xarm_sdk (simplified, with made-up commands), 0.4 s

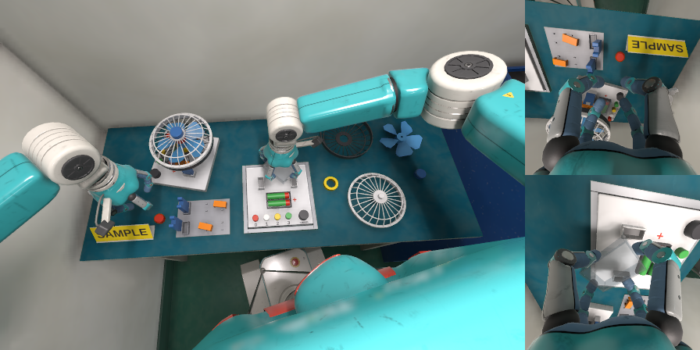R 420 -21 78, -2 1 -100, -63 77 2, 46, tips 0 -29 121, 42 0 123, 0 30 121, -42 0 123. L 401 322 180, 0 0 -100, -60 80 0, 35, tips 0 25 123, 24 0 124, 0 -24 123, -24 0 124. Base. Camera 168 91 694, 37 -9 -93, -29 -96 -2
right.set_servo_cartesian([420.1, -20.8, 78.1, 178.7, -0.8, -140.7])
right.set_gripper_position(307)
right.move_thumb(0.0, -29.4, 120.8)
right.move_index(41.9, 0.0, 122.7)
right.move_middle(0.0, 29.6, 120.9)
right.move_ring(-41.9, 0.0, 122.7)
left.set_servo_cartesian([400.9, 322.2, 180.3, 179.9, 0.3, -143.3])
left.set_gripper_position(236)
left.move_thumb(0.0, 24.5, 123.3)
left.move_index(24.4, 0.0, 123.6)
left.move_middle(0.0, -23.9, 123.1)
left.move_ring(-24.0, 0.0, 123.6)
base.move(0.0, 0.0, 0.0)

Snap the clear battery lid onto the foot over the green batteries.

right.set_servo_cartesian([384.2, -8.8, 78.3, 177.5, 0.1, -107.5])
right.set_gripper_position(208)
right.move_thumb(0.0, -5.9, 109.3)
right.move_index(-7.1, 1.0, 97.7)
right.move_middle(0.0, -6.5, 99.4)
right.move_ring(7.1, 1.0, 97.7)
left.set_servo_cartesian([401.2, 322.4, 180.6, 180.0, 0.3, -143.3])
left.set_gripper_position(237)
left.move_thumb(0.0, 24.5, 124.1)
left.move_index(24.0, 0.0, 123.5)
left.move_middle(0.0, -24.0, 123.0)
left.move_ring(-23.9, 0.0, 123.6)
